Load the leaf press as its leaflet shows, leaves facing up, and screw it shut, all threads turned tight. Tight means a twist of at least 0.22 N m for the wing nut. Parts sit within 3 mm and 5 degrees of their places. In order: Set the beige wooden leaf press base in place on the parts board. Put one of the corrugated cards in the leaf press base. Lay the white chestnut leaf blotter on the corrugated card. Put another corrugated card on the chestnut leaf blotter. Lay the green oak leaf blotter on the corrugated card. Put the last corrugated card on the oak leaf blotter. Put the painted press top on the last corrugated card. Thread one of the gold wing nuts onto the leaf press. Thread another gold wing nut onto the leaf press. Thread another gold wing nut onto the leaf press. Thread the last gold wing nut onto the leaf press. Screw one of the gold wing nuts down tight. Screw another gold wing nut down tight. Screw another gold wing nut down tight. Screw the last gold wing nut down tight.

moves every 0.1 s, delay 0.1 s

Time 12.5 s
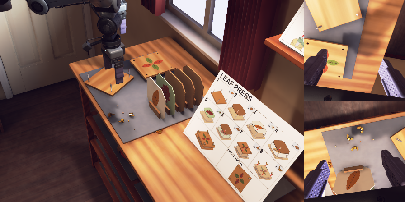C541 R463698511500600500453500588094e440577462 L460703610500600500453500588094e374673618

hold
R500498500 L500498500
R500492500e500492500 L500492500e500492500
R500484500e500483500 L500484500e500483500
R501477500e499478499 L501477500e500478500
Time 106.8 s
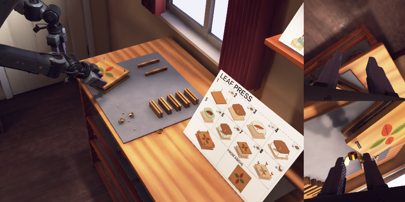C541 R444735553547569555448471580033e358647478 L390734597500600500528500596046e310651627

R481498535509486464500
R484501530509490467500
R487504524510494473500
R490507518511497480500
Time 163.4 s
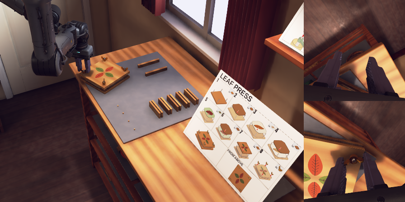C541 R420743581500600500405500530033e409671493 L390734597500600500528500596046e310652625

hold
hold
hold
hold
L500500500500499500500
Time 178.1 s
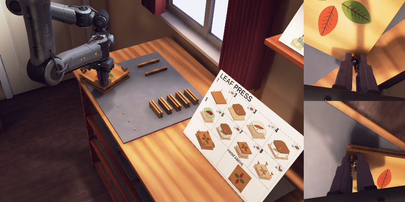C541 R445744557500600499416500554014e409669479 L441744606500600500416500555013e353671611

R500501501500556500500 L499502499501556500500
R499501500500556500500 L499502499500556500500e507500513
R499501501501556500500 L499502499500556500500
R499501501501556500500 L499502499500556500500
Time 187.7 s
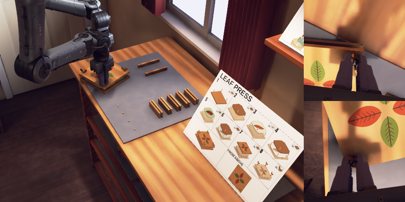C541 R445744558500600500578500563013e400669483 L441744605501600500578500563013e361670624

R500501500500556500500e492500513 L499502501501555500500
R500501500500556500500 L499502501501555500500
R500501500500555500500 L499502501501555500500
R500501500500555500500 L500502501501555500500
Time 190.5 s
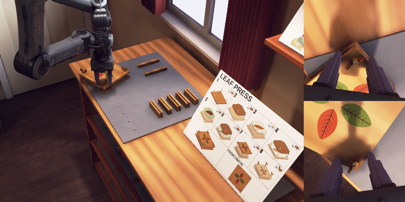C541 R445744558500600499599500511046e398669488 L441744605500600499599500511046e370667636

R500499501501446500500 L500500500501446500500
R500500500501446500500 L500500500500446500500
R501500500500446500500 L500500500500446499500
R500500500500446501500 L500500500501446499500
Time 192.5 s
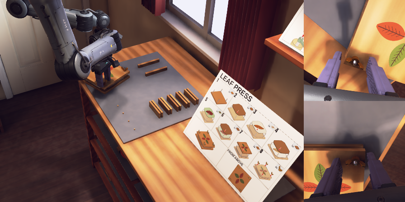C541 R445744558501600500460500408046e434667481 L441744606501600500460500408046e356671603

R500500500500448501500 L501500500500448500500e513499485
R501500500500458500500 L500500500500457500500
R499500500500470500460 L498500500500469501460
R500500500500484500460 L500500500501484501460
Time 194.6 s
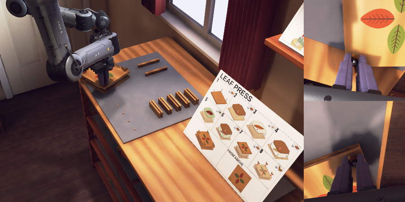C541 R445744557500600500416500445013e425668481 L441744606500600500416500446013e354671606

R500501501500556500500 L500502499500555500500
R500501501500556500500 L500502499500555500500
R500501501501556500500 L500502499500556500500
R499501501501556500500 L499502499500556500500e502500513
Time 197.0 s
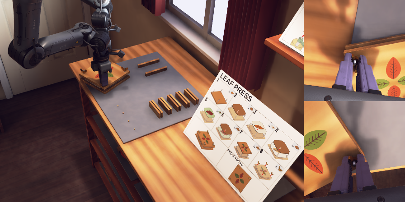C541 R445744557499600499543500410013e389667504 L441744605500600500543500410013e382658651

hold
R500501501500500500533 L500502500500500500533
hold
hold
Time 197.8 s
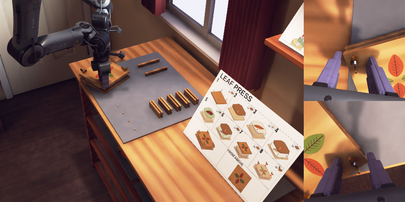C541 R445745558499600500538500407046e388667506 L441745605500600500538500407046e383658651

R500500500500489500500 L500499500500489500500
R500500500500478500500e508503483 L500499500500478500500
R500500500501464500500 L500499499500464500500
R500499500501454500500 L500500499500453500500e483513483
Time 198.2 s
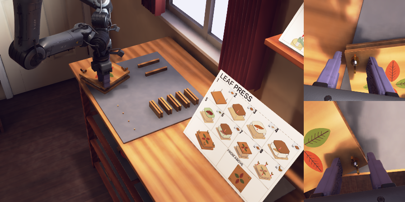C541 R445745558500600500559500420046e390668502 L441745606500600500559500419046e381659650

R499499500500450500500 L500500500500450500500
R500500499500449500500 L500500500500449500500
R501500500501449500500 L501500500500449500500
R500500500501449501500 L500501500500449500500e480511474
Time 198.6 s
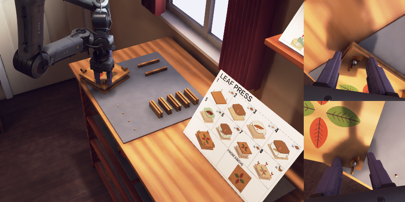C541 R445744558500600499599500484046e397669491 L441744605500600500599500483046e374665642

R499500500500449501500 L500500500501449500500
R500500500500449500500 L500500500501449500500
R500500500501450500500 L500500500500449499500
R500500500501450501500 L500500500500449499500
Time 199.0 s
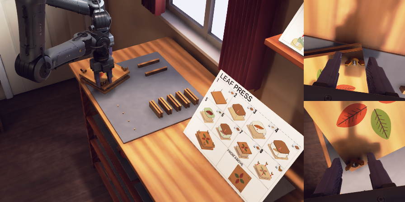C541 R445744558500600499581500559046e400669484 L441745605500600500581500558046e366669630

R499500500501449501500 L500500500500449500500
R501500500500449500500 L501500500500449500500
R500500500500449500500 L500500500500450500500
R500500501501451500500 L500500501500451500500
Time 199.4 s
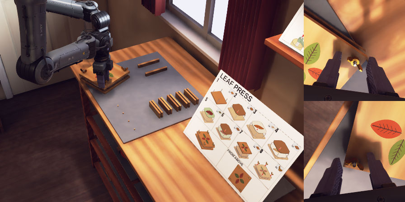C541 R445744558500600499506501600046e403669480 L441745605500600500507500600046e357671618

R500500500501460500500 L500500500500460499500
R501500500500472500460 L500500500501472499460
R500500501500485501460 L500500500501485500460
R500500501500496501460 L500500500500496500460
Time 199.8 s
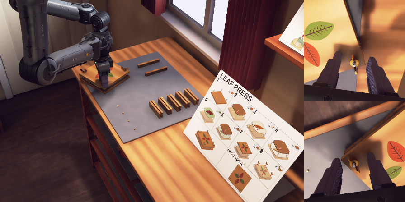C541 R445744558500600500463500593046e405669479 L441745605500600500463500593046e354671616

R499500500500500500500 L500500500
R500500500500500500464 L500500500500501500464
hold
L500500500500500500500
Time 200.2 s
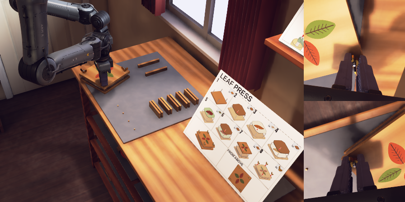C541 R445744557499600500461500592014e405669480 L441745605500600500462500593013e354671616

hold
R500500501500503500500 L500500500500501500500
R500500501500512499500 L500500500500507500500
R500500501500524499500 L500500500500515500500
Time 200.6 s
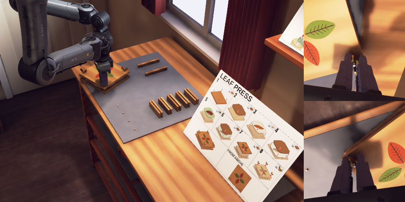C541 R445744557500600500465500594013e404669480 L441745605500600500464500593013e354671616

R500501501500538500500 L500500500500523500500
R500501501500549500500 L500501500500530500500
R500501501500554500500 L500501500500533500500
R500501501500555500500e495501505 L500501500500533500500
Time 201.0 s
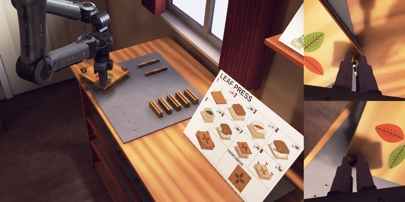C541 R445744558500600500525500597013e402669481 L441745605500600500501500600013e356671618

R500501501500555500500 L500501499500533500500
R500501500500555500500 L500501499500533500500e511499514
R500501500500555500500 L500501499500533500500
R500501500500555500500 L500501499500533500500
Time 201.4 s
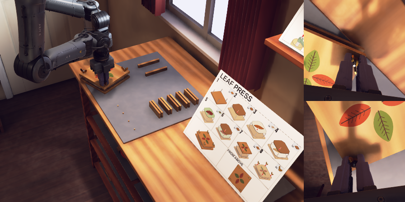C541 R445745558500600500588500547013e400669484 L441745606500600500549500587013e360670622

R500501500500555500500 L500501499500533500500
R499501500500555500500 L500501499500533500500
R499501500500555500500 L500501499500534500500
R499501500500555500500 L500501499500534500500
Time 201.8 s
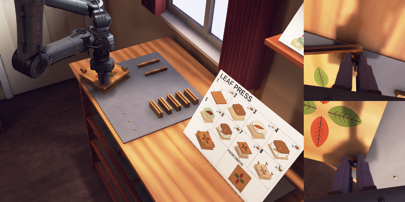C541 R445745558500600500591500458013e395669493 L441745606500600500588500547013e366669630

R499501500500556500500e483496530 L500501499500533500500
R499501501500554501500 L500501499500532500500
R498501500500544501500e487495522 L500501499500527500500
R498501501500532500500e494498508 L499501499500520500500
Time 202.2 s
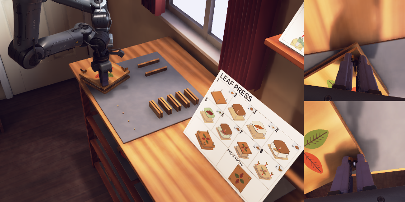C541 R445745558500600500544500410013e389668503 L441745606501600500600499508013e370667636

R499501500500519500500 L499501499500511500500
hold
hold
R499501500501502501533 L499501499500501501533
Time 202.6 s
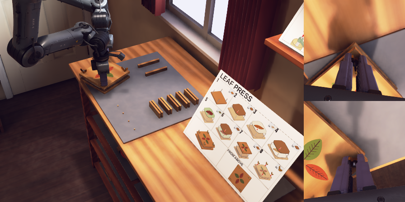C541 R445745558500600499524499403013e388667505 L441745606501600501600499495013e372666639

hold
hold
L499500499
hold
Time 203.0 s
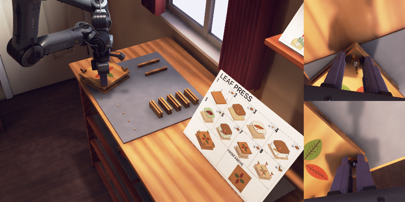C541 R445745557500600500524500403021e388667505 L441745605500600501600500494046e372666639

R500501501500501500500
R500500501
hold
R500500500500499500500 L500500500500498500500
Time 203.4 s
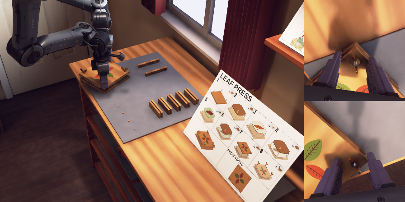C541 R445745558500600500523500403046e387667506 L441745605500600501600500494046e372666639

R500499500500489500500e506502490 L500500500500489500500
R500499500500477500500 L500499500499478500500
R501499499500464500500e514505475 L501499499499464499500
R500499500500454500500 L500499500500454500500
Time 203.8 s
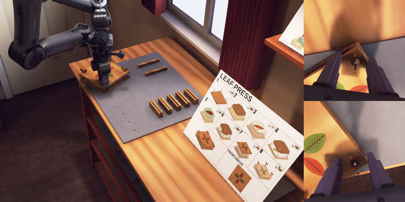C541 R445745558500600500546500411046e390668502 L441744605500600500598500518046e370667636

R500500499500450500500 L499500499500450500500
R500500500501449501500 L500500500500449500500
R500500500501449501500 L500500501500449500500
R500500500501449500500 L500500500500449500500
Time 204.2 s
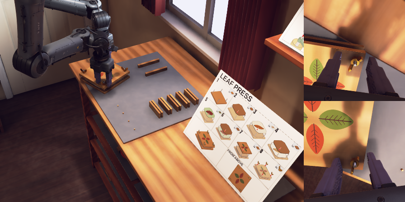C541 R445745558500600500597500477046e397669489 L441744605500600500550500587046e361670623

R500500500501449500500 L500500500501449500500
R500500500500449500500 L500500501501449500500
R501499500500450500500 L500500500500450499500
R500499500501450501500 L500499499500450499500
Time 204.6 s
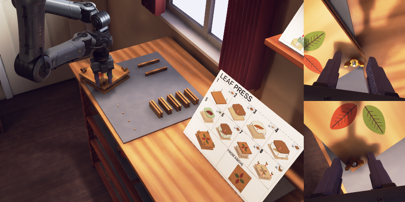C541 R445745558500600499589500545046e400669484 L441744605500600500483500599046e356671618

R499500500501449501500 L500500500500449500500
R500501500500449500500 L500500500500449500500
R501500500500449500500 L501500500500449500500
R500500501500451501500 L501500500500451500500
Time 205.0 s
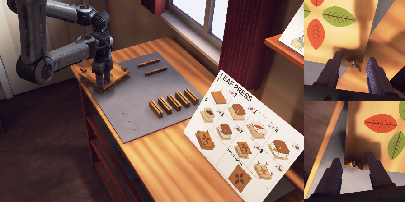C541 R445744558500600500522500597046e403669480 L441744605500600500413500549046e353671612

R500500500500460500500 L499500500500460500500
R500500500500472500460 L499500500501472500460
R500500500501485501460e504501500 L500500500501486500460
R500500501501496501460 L501500501500496499460
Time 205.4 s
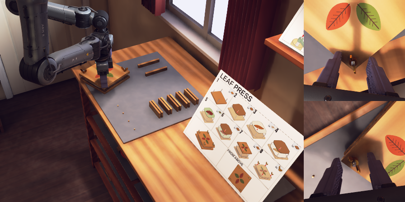C541 R445744558500600500478500598046e405669479 L441744605500600500400500508046e352671610

R500500500500500500500 L501500500500500499500
R499500500
R500500500500500500462 L500500501500500500468
hold
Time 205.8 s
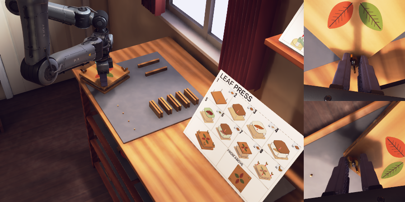C541 R445744558500600500477500597016e406669479 L441744605501600500400501506014e352671610

R500500500500501500500
R500500500500503500500 L500500500500502500500
R500500500500513500500 L500500500500512500500
R500501500500526500500 L500501500500525500500
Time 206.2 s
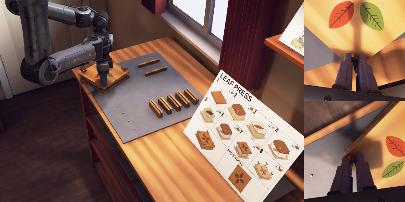C541 R445744558500600500479500598014e406669479 L441744605501600500400501508013e352671610

R501501501500541500500 L498501500500541500500
R501501501500550500500 L498501500501551500500
R501501501501545500500 L498501500501546500500
R501501501501535500500 L498501500501534501500
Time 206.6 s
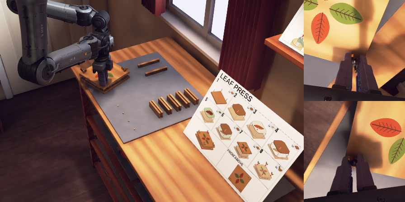C541 R445744557500600499542501591014e403669480 L442744605501600500426501567013e353671613

R501501501501521500500 L498501500500520501500
hold
hold
R501501501500504499532 L497501499500504500533
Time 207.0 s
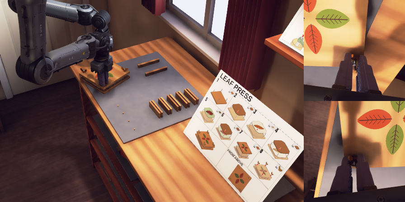C541 R445744557499600499556501583014e402669481 L442744606500600500437500577013e354671614

hold
R501501501501503500500
hold
hold
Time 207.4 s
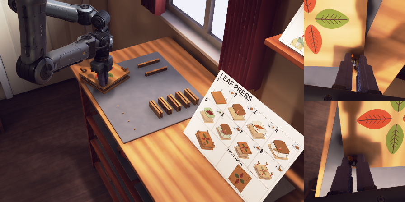C541 R445744557499600499557501582014e402669481 L442744605501600500438500578017e353671614

hold
hold
L500500500500500500500
L500499500
R500496500 L500496500
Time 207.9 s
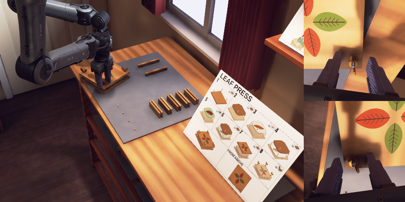C541 R445745558499600500558500581046e402669481 L441745605500600500439500579046e353671614

R500491500 L500491500
R501485500500498500500 L500485500500499500500
R502481500500494500500 L498481500500496500500
R506485500500485500500 L494485500500490500500
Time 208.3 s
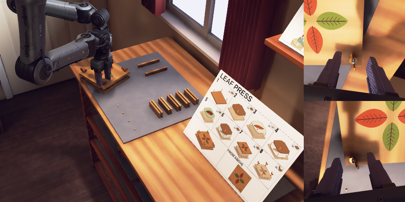C541 R445741558500600500558500582046e402669480 L441741605501600500438500579046e352671613

R510492500500474500500 L490492501500484500500
R515497500500462500500 L486497502500477500500
R517499499500454500500 L483499501500471500500
R518500500500450500500 L482500500500468500500
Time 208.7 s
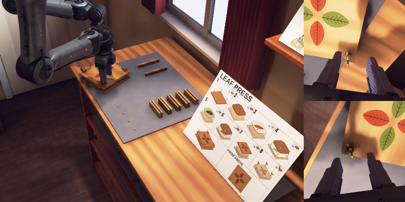C541 R449736558500600500523500597046e402669481 L437736606501600500421501562046e347670612

R518501501500448500500 L482501499500467500500
R518500504500447500500 L483501497500467500500
R516500505500448500500 L484500494500468500500
R514500509500448500500 L486500491500468500500
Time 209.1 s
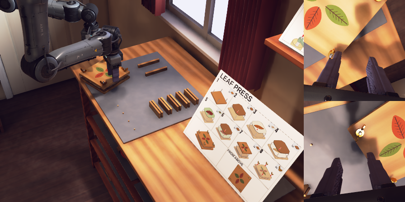C541 R457737558500600500447500585046e405670487 L429736605501600500401501516046e339668613

R512500512500448500500 L488500489500467500500
R512499515500448500500 L489500486500467500500
R510500517500448500500 L490500483500468500500
R508500520500448500500 L492500480500468500500
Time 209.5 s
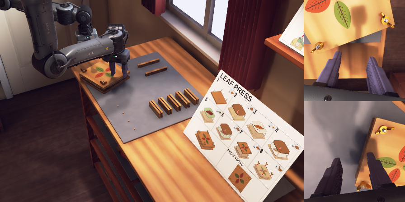C541 R463736563500600500402500521046e412671494 L423736600501600500406501467046e336667615

R507500523500448501500 L494500477500467500500e504501508
R506500526500448501500 L495500475499467500500e507501507
R505500527500449500500 L496501475500468500500e511503504
R503499525500454500500e532492518 L497500474500471500500e514504502
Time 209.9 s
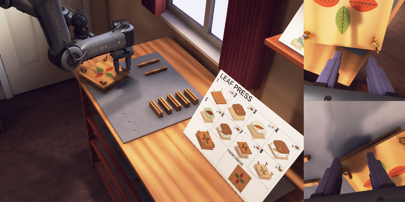C541 R466737573500600500417500444046e425670504 L420736590501600500433501425046e338667619

R503499522500461500500e525492516 L498500477500475500500e514504500
R501500516500472500500e515495512 L498500484499482501500e510503499
R501500509500483500500e506498507 L499500491499490501500e506502499
R499500505500492501500e501499503 L499500495500495500500e503501499
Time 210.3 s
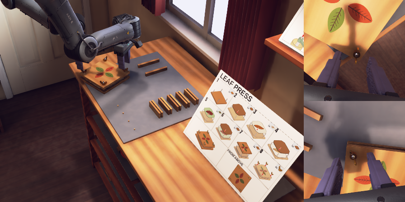C541 R467736583500600500463500407046e436667511 L419736581501600500466500406046e343669619

R500500502e500499501 Le501500500
hold
hold
R500502499 L500501500
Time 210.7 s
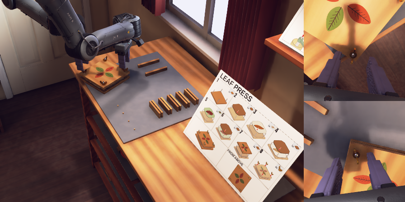C541 R467736584500600500470499405046e437667512 L419736580501600500470501405046e344669619

R499504499 L500504501
R500507498501500499500 L500508501
R500510498 L500511501
R500512498 L500511500
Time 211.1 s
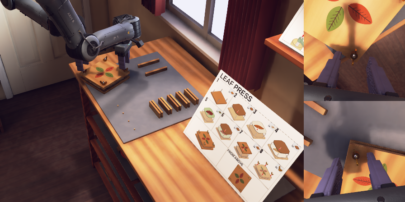C541 R467738584500600500470500405046e438667510 L419738580500600500470501405046e343669617

R499511499 L500511501500500501500
R500508499 L500508500
R501505499500500500460 L500505500500500500460
R500502501500500500460 L500502500500500499460
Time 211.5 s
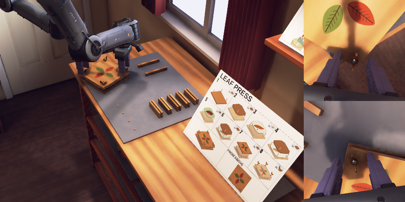C541 R467743583500600500470500405046e441666508 L419743580499600500470500405046e342669612

R499500501500500500460 L499501500500500500460
hold
R500500500500500500467
L501500500500500500466
